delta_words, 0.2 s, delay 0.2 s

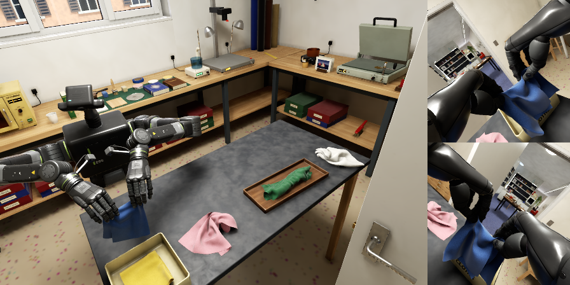R -370 601 558, 43 89 -17, 74 -45 -49, 0, tips 16 45 122, 21 58 127, 4 52 125, -12 56 120, -28 49 109. L -302 601 602, 3 89 -46, -19 45 87, 0, tips 18 -48 121, 22 -60 128, 4 -51 125, -12 -58 120, -28 -49 109. Base. Camera 823, -4 54 84, 100 8 0

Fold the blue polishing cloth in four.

R right 1 up 1 near 2 ccw 2 open 1t504527485i498476489m501491495r500500500l500501500 L up 1 ccw 2t501476486i498527489m501508496r500500500l500500500 B500500500
